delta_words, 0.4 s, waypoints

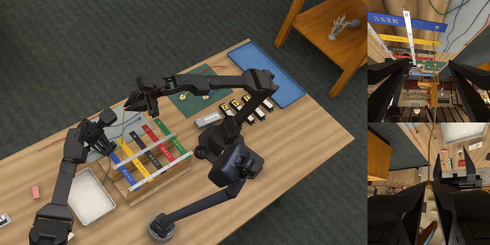R -12 1199 889, -81 56 -17, 28 11 -95, 11. L -66 1308 818, 44 78 43, -69 -1 72, 66. Camera 2343, 13 81 57, 99 -15 0

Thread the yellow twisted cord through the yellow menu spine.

R left 11 down 23 away 27 cw 4 tipright 3 close 2 L right 0 tipaway 0
